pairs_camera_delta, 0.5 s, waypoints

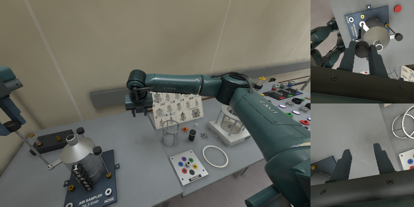R -74 48 556, -7 59 81, 98 -10 15, 42. L -338 50 269, -1 83 56, 9 -56 83, 24. Base. Camera 574, 0 -83 -56

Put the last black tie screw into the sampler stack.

R: position x=+0 y=+0 z=+0 | L: position x=+1 y=+95 z=+63 rotation rx=+0.0 ry=+0.1 rz=-0.1 grip=-10
